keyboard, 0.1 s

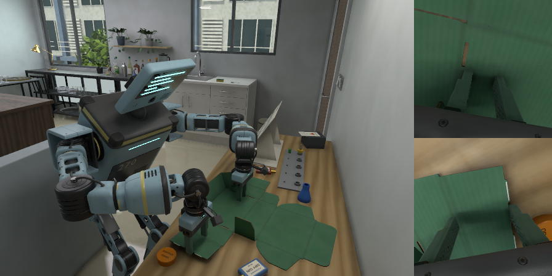R -19 584 640, 3 100 6, -53 7 -85, 71. L 154 599 916, 0 100 0, -54 0 -84, 30. Base. Camera 614, 1 35 94, 100 -2 0

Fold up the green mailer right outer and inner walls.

R> d3 r8 w3 x1
